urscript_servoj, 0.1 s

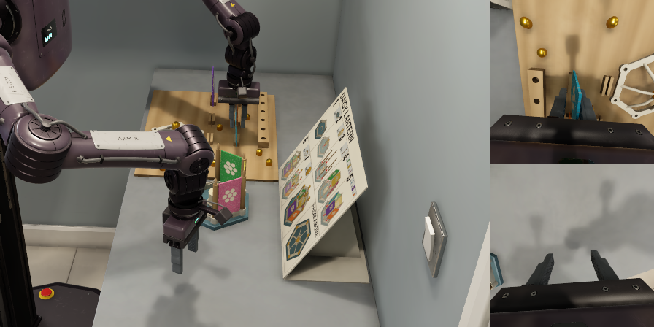R joints 66 45 -87 86 -75 -16 140, 481 -231 95, -1 0 -100, -19 -98 0, 64. L joints 85 54 -121 82 -55 1 40, 479 363 72, 0 1 -100, -99 -17 0, 19. Torso joints 848. Base. Camera 768 -1345 1123, -12 82 -57, 98 18 4
servoj([1.1526, 0.7793, -1.5192, 1.5052, -1.3018, -0.2724, 2.4467]) # right
rq_move(108) # right
servoj([1.4814, 0.9355, -2.1065, 1.4378, -0.9651, 0.0167, 0.6970]) # left
rq_move(212) # left
set_torso([0.848])
set_base([0.000, 0.000, 0.0000])

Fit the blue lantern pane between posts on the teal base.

rq_move(254) # left
